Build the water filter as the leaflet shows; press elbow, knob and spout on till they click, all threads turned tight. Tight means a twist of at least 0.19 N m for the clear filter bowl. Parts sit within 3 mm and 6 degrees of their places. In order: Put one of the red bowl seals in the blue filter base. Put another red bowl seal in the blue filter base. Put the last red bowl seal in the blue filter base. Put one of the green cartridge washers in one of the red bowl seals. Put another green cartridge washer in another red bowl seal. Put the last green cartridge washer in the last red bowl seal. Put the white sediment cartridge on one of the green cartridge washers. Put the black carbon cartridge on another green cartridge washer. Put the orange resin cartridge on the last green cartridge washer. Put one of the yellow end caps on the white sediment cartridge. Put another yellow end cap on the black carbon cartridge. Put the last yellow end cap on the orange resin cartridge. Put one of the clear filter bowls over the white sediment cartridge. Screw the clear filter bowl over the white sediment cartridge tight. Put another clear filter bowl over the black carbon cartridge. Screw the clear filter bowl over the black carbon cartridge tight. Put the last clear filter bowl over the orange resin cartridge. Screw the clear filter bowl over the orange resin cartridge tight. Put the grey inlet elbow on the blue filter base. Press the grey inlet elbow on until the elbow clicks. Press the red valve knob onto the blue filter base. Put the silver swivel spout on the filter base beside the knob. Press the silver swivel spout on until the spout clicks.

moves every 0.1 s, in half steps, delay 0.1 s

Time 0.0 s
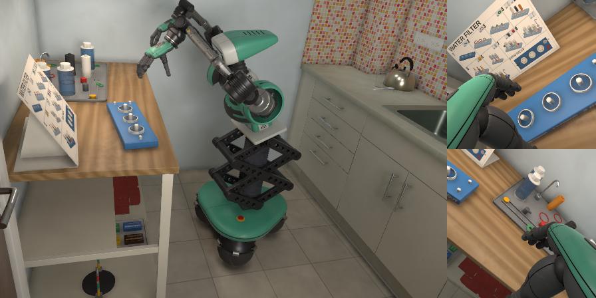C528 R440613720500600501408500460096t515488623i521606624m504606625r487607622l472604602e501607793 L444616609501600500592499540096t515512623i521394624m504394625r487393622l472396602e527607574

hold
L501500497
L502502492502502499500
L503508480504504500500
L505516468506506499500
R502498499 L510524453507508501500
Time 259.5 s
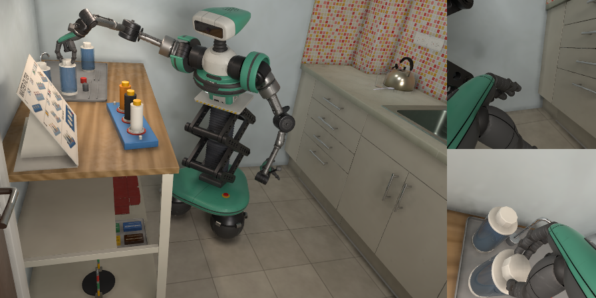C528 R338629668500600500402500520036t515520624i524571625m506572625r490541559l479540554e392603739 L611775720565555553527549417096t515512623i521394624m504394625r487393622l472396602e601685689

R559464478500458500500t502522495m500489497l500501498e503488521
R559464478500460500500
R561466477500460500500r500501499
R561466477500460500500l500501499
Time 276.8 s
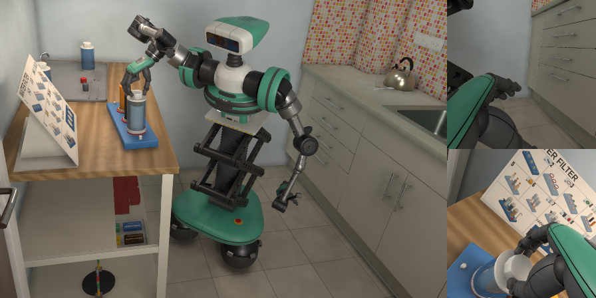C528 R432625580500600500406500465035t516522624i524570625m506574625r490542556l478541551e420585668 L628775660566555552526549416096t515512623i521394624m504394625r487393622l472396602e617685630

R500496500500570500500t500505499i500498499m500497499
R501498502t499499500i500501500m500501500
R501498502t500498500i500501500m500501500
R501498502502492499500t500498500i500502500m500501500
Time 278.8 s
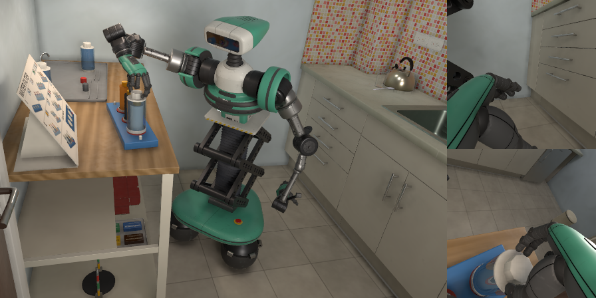C528 R432625581499600500589500455048t515515624i524578625m507578625r490540566l479539559e410605668 L628775660566555552526549416096t515512623i521394624m504394625r487393622l472396602e617685630

R500502500502430499500t500501500i500499500m500498500e527494434
Rt499505499i499501500m500501500
Rt499513497i499500499m500498498r500500497l500500498
Rt500518496i499494499m499494498
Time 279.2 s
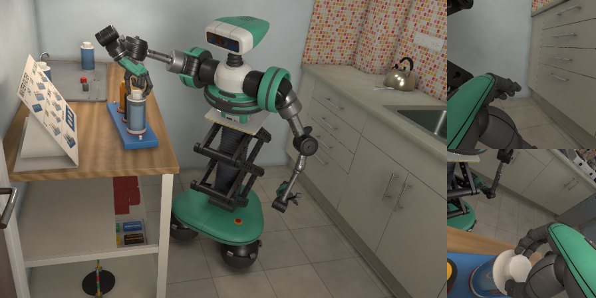C528 R432625581500600499600500494039t517518625i524573625m507573625r490540566l479539559e415604655 L628775660566555552526549416096t515512623i521394624m504394625r487393622l472396602e617685630

Rr500500497l501500497
R503498498501500502500t500518496i499493499m500491498r500500497
Rm500491498r500500497l501501497
Rr500500497
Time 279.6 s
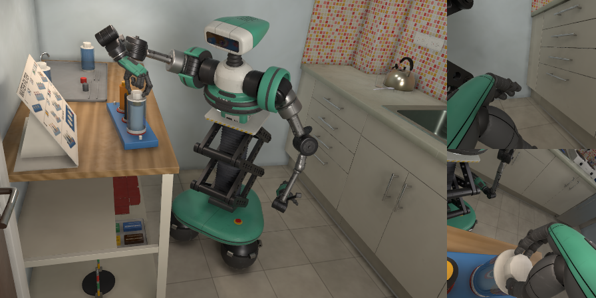C528 R431625581500600500600500494035t517521624i523570625m506572625r490540561l479539556e415604655 L628775660566555552526548416096t515512623i521394624m504394625r487393622l472396602e617685630

R503500498500524500500r500500497l500500498
R503498498500566500500t500519496l500500498
R503498498498600501500r499501498l500500498
R503498498498614501500e472494601
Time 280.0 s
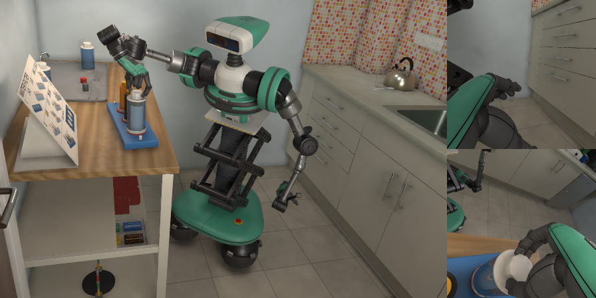C528 R432625581500600501594500467035t517521624i523570625m506572625r491540558l479540553e413605660 L628775660566555552526548416096t515512623i521394624m504394625r487393622l472396602e617685630

R503496498497614499500
R503496496497614499500r500501499l500501499
R501496497497614499500
R501496497497614499500e507468537
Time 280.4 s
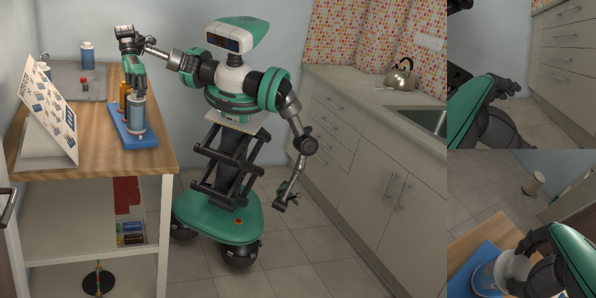C528 R432625581499600501543501410035t516521624i523570625m506573625r490541557l479540552e409603677 L628775660566555552526548416096t515512623i521394624m504394625r487393622l472396602e617685630

R501496497497614499500r500501499l500501499
R500494496497614499500
R500494496497614499500e527446471
R500494496498614501500
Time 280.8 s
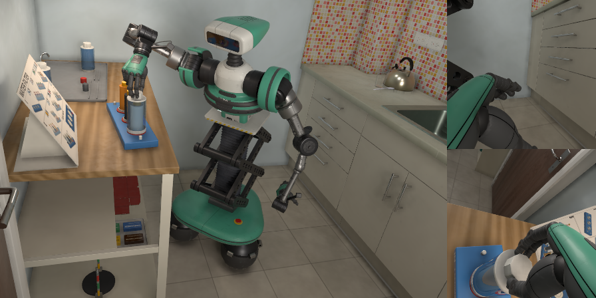C528 R433626580500600500467501406035t516522624i523571625m506573625r490542556l478542551e411597681 L628775660566555552526548416096t515512623i521394624m504394625r487393622l472396602e617685630

R498494497498614501500
R498494497497614499500e553444427
R497496499497614499500
R497496499498616501500
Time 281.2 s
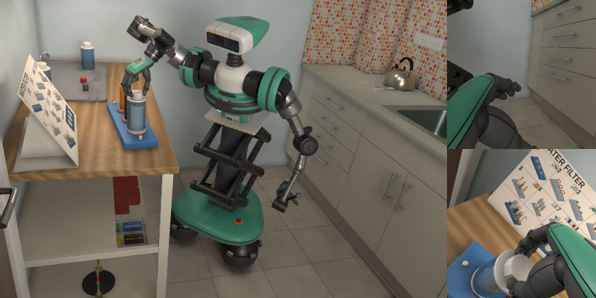C528 R432626580500600500415500447035t516522624i523571625m506573625r490542556l478542551e418586670 L628775660566555552526549416096t515512623i521394624m504394625r487393622l472396602e617685630

R498496501500592500500t501509498i500496499m500495498r500501500e550476430
R501496502500548500500t500499500i500499500m500499500r500500499
R501496502i500501500m500501500r500499500
R501498502500498500500t500498500i500502500m500501500r500499500
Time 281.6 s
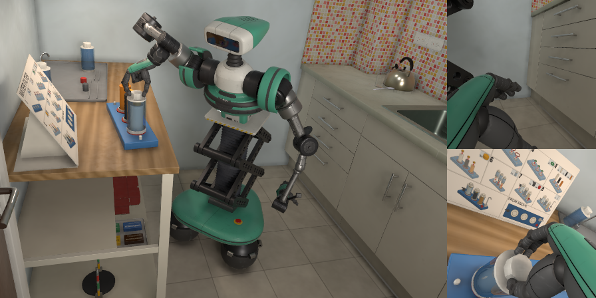C528 R432625579500600500400500505036t515521624i524571625m506574626r490542556l478542551e428581658 L628775660566554552526549417096t515512623i521394624m504394625r487393622l472396602e617685630

R501500502502474499500t500498500i500502500m500502500
R503500501503436501500t500497500i500503500m500503500
R501500502501406502500t500495500i500505500m500505499r500500503l500499503
R502498503500396500500i500505500m500503499r500499504e447534578
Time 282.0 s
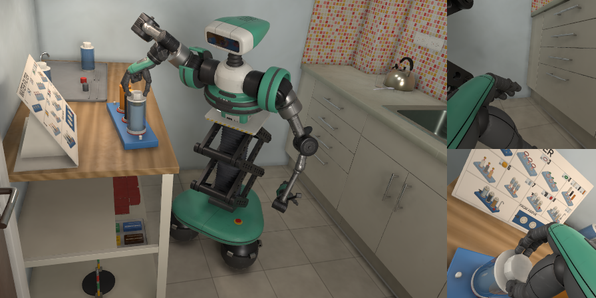C528 R432625579500600500401500487041t515519624i524574625m506577626r490541556l478542551e425582661 L628775660566555552526549417096t515512623i521394624m504394625r487393622l472396602e617685630

R502498503502394499500m500501500r500499507l501498506
R504498503502392499500i500502500r500499504l500499504
R502500503500392500500l500500503e459554562
R500502504500392500500r500500502l500500502
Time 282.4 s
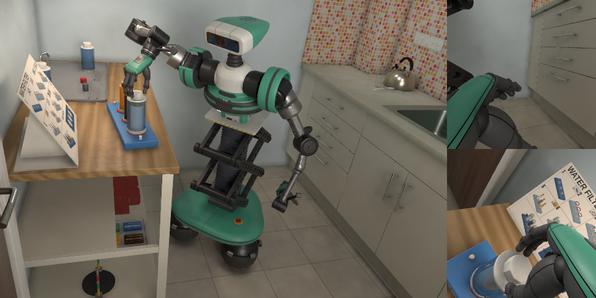C528 R433625580500600501442500418049t515515624i524579625m506579625r490540562l478540557e415590675 L628775660566555552526549416096t515512623i521394624m504394625r487393622l472396602e617685630

R500500504500392500500
R499502503502392499500r500500502
R498502501502394499500r500500502l501500501e489532492
R498502501502394499500
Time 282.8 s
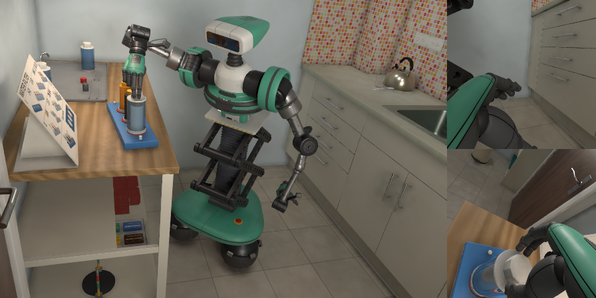C528 R433625581499600501513501401049t515515624i524579625m506579626r490540564l478539558e409600682 L628775660566555552526548416096t515512623i521394624m504394625r487393622l472396602e617685630

R499500503502392499500l500500501
R499500503502392499500e506514433
R498502501502392499500
R498502501502392499500
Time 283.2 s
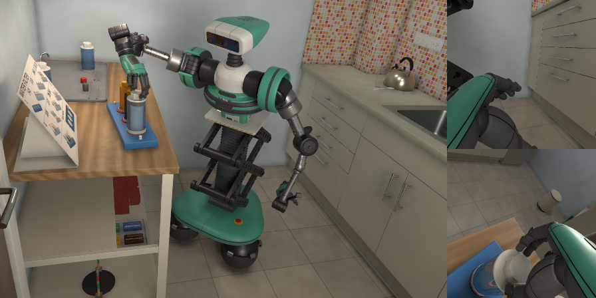C528 R432625581499600500576501435049t515515624i524579625m506579626r490540566l478539559e409604673 L628775660566555552526549416096t515512623i521394624m504394625r487393622l472396602e617685630

R500502500502392499500t500506500i500495500m500494500e533502403
R500502500503394501500t500511500i500489500m500488500
R500500500501416502500t500512500i500488500m500488500
R500500500501454502500t499502500i500501500m500500499
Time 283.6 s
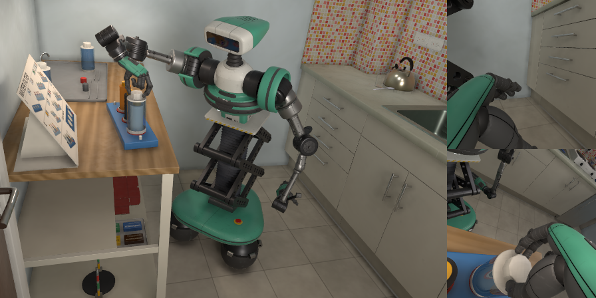C528 R432625581500600500600500503038t517519625i524572625m506572626r490540566l478539559e415605655 L628775660566555552526548416096t515512623i521394624m504394625r487393622l472396602e617685630

R500500500501486502500t498510498i500502499m500500498r500501498l501500498
Rt499517496i499498499m500496497r500500497
Rt499517496i499495499m500494498l501500497
Rt499519496i499492499m500490498r500500497
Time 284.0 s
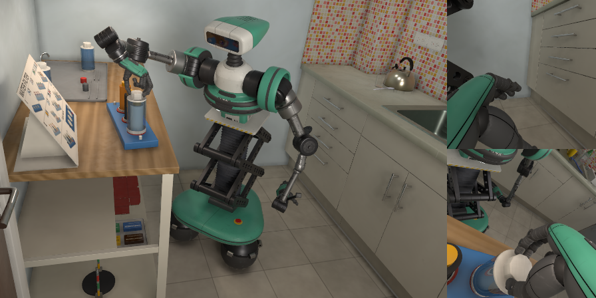C528 R431625581500600500599500515036t517521624i523571625m506573625r491540564l479540558e418605649 L628775660566555552526548416096t515512623i521394624m504394625r487393622l472396602e617685630

R504500500r500500497l500500498
R504500500500508500500l500500498
R504500500500538500500r499500497l500500498e479496540
R504500500498574501500t499520495i500495499l500501498
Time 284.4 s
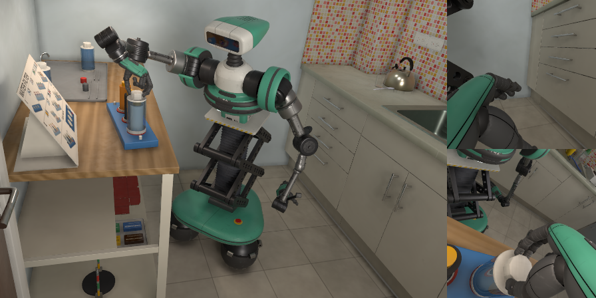C528 R431625581500600500599500513035t517520625i523569625m507572625r491540561l479540555e418605650 L628775660566555552526548416096t515512623i521394624m504394625r487393622l472396602e617685630

R504500500498594501500
R503498498498596501500r500501498l500501498e468498589
R503498498499578498500
R503498498499558498500
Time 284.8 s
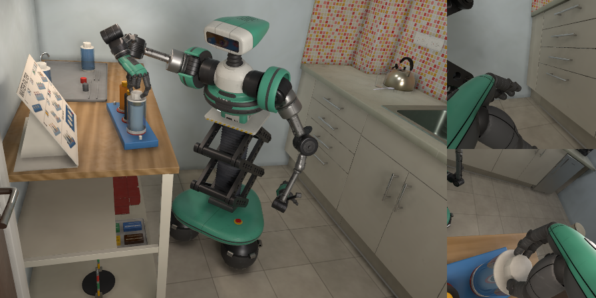C528 R432625581499600500588501452035t515521624i524569625m507572625r490541558l478541553e411605665 L628775660566554552526548416096t515512623i521394624m504394625r487393622l472396602e617685630

R502498499499544498500t502520495i499495499r500501499l500501499
R502498499498542501500
R502498499498542501500
R502498499498542501500m499490497r500501499l500500499e498492529
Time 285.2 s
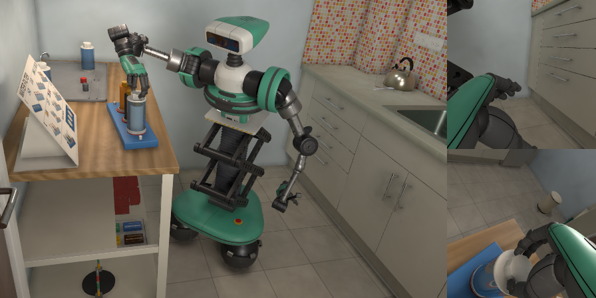C528 R432625581500600500568500426035t515521624i524569625m507572625r490542557l478542552e409604673 L628775660566555552526548416096t515512623i521394624m504394625r487393622l472396602e617685630

R502496499500540500500
R502496499500542500500
R501496497500542500500
R502496499498542501500t503519496r500501500
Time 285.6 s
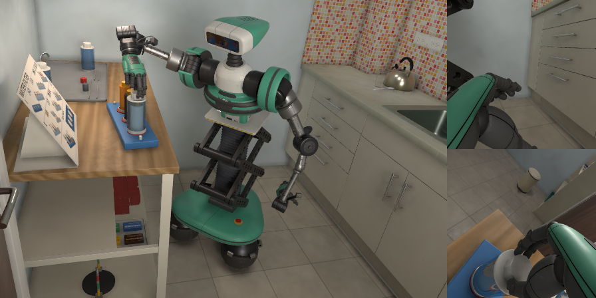C528 R433626581500600500547500412035t515521624i524570625m506572626r490542556l478542551e409603679 L628775660566555552526549416096t515512623i521394624m504394625r487393622l472396602e617685630

R502496499498542501500e504484516
R502496499498542501500
R502496499500542500500
R502496499500542500500
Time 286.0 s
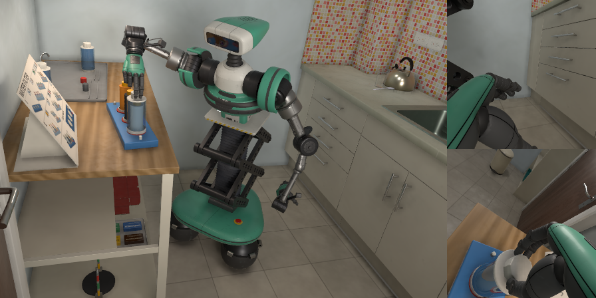C528 R433626581500600500516500401035t516521624i524570625m506572626r490543556l478542551e409601682 L628775660566555552526549416096t515512623i521394624m504394625r487393622l472396602e617685630

R502496499500542500500
R502496499498540501500
R502496499500540500500
R502494499500542500500e510476494
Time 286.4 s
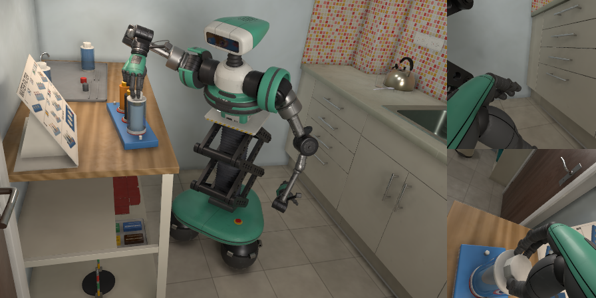C528 R433626580499600500488500401035t515521624i524570625m506573626r490543556l478542551e410598682 L628775660566555552526549416096t515512623i521394624m504394625r487393622l472396602e617685630

R501494497500544500500
R502494499498542501500
R500496500497542499500t506519495
R500494500497540499500
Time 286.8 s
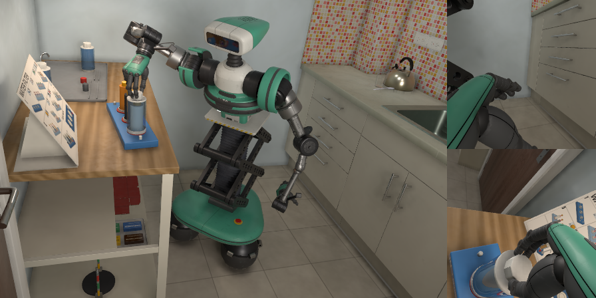C528 R433626580500600500460500408035t512521624i524569625m507573626r490543556l478542551e412594680 L628775660566555552526549416096t515512623i521394624m504394625r487393622l472396602e618685630

R500494500500532500500
R500494500501524502500t509519495i498494498m499488496e511480487
R500496500500518500500
R501498502500494500500
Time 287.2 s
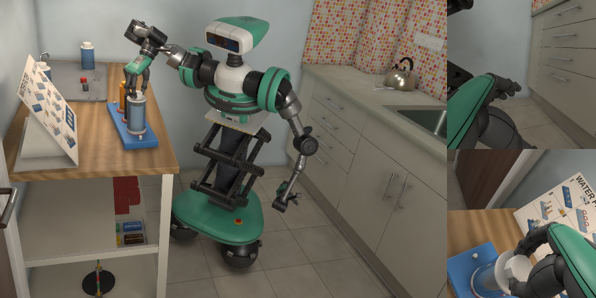C528 R433626580500600500443500418035t512522624i524569625m507574626r490543556l478542551e414591678 L628775660566554552526549417096t515512623i521394624m504394625r487393622l472396602e617685630

Rt511519496
R501498502500492500500
hold
hold
Rt504509498i499497499m499494498
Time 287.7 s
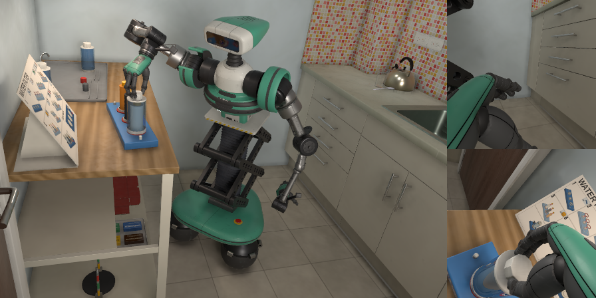C528 R433626580500600500447500415035t515522624i523570625m507573626r490543556l478542551e413592678 L628775660566555552526549416096t515512623i521394624m504394625r487393622l472396602e617685630

Rt500499500i501500500m500499500
Ri500501500m500501500
Rt500498500i500502500m500501500
Rt500498500i499502500m500502500
Rt500497500i500503500m500502500
Rt501493500i500507500m500506499r500498503l501499503
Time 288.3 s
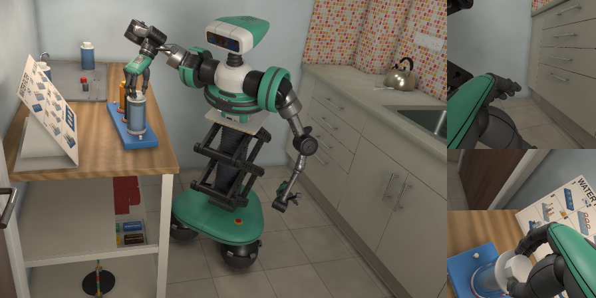C528 R433626580500600500447500415040t514519624i523572625m507576626r490543556l478542551e413592678 L628775660566555552526549416096t515512623i521394624m504394625r487393622l472396602e617685630

Rt501495500m500504499r500497504
Ri500505500r500498506l501498506
hold
R500484500t500498500i500502500m500501500
